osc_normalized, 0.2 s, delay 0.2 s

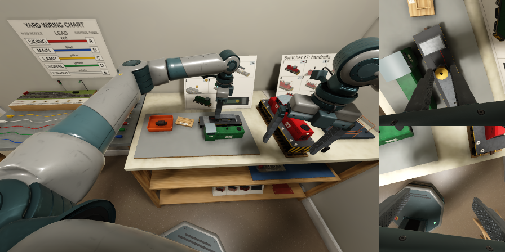R 486 -193 192, 0 0 -100, 0 -100 0, 128. L 677 65 89, 0 0 -100, 99 13 0, 34. Camera 132 26 556, 64 23 -73, 33 -94 0

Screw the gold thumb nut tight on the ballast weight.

[0.000, 0.000, 0.000, 0.000, 0.000, 0.000, -1.00, 0.000, 0.000, 0.000, -0.006, -0.001, 0.006, 0.46]
